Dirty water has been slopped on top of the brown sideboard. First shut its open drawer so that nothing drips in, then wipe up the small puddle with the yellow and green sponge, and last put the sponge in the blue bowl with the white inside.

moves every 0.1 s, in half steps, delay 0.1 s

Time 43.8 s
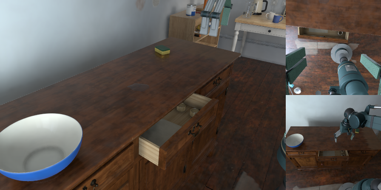C531 R569562465500600500557500582164e721442441

hold
R500504500
R500518500e500518500
R500534500e500536500
R500544500e500544500
R500550500e496542501
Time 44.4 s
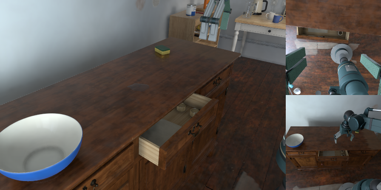C531 R569569465500600500557500582164e721448441

R500550500e497540501
R500542500e500540500
R500536500e502540501
R500538500e502540501
R500536500e502540501
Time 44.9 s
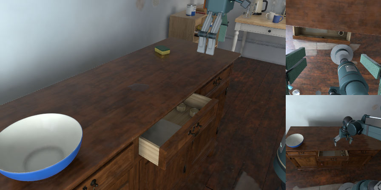C531 R569581465500600500557500582164e721460441

R500526500e504540499
hold
hold
hold
hold
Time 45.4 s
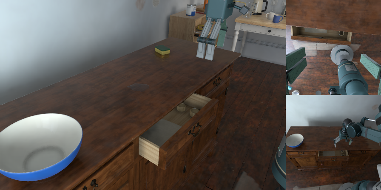C531 R569584465500600500557500582164e721465441

hold
R503512497502500501460
R509526493501502503460
R518546485502502505460
R528564480504504506460
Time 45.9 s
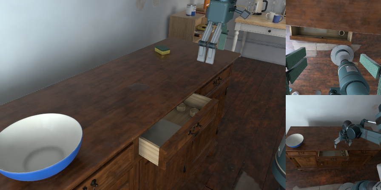C531 R571590464498600501558500582144e723465441

R535580474505504508460
R537588473505504508460
R535592472505504508460
R532594475505504508460
R530596477505506508460
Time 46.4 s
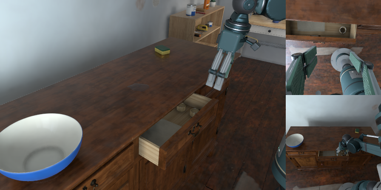C531 R580615457490599508561499579087e727466444

R526598480505504510460
R518596485510502514460
R514594490515500518460
R506586494515500518465
R503574499511500517500
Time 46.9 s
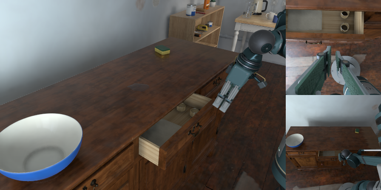C531 R585643453475594521563499577001e713463447

R497568501510500514500
R494558504509500512500
R491550507507500509500
R490546509506500506500
R489540507505500504500
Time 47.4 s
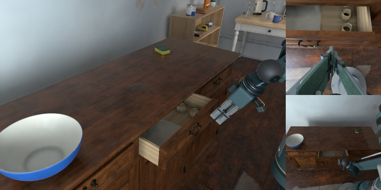C531 R583659455461587530563501578000e681463443

R492528505504502501500
R496516505503502499500
hold
hold
R491498507
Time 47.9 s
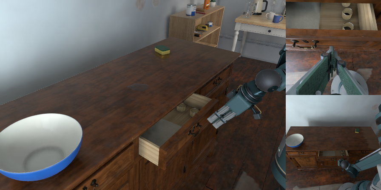C531 R582663456461586532563500578000e669465441

R482500515
R473500522
R466498528
R457498536
R446500542502500501500
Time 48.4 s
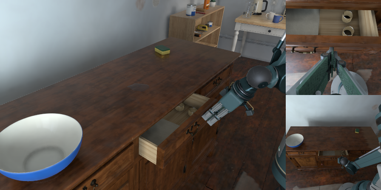C531 R574663462461587531563500578000e666466443

R441500547
R440500549
R443500547
R446500544
R459500532
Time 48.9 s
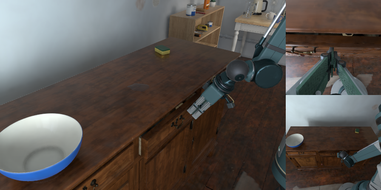C531 R559663475462587531563500578000e657468447

R474500520
R488500510
hold
hold
hold
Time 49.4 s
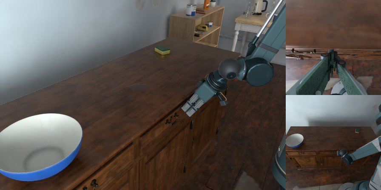C531 R555663478461587532563500578000e655468448

R497500501
R497500503503500503500
R495500502
R494500504
hold
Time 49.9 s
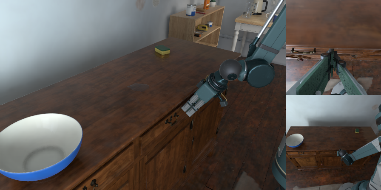C531 R555663478461586532563500578000e654469448

R492500505
hold
R500500500500500500500
hold
hold
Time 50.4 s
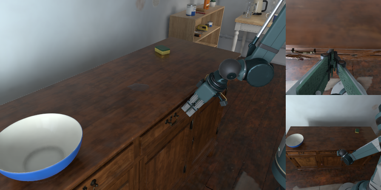C531 R555663478461587532563500578000e655468448

hold
hold
hold
R506490494
R515480488498500499500
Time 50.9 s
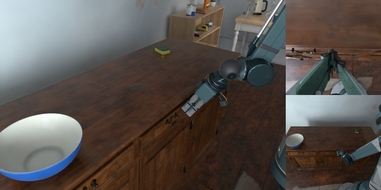C531 R556662477461586532563500578000e656468448

R527462489496500494500
R533446491493500491540
R536434500491500490540
R528430517490500492540
R525424526490500492540
